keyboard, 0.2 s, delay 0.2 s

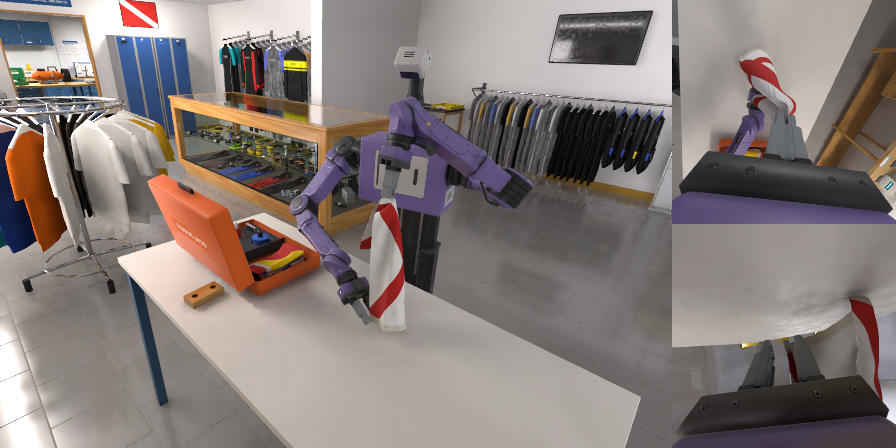R 122 719 918, 51 49 -71, 81 0 58, 30. L 147 339 956, -18 95 -25, -58 -31 -75, 3. Base. Camera 776, 1 41 91, 100 -2 0

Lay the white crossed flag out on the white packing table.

R> x30 L> x3
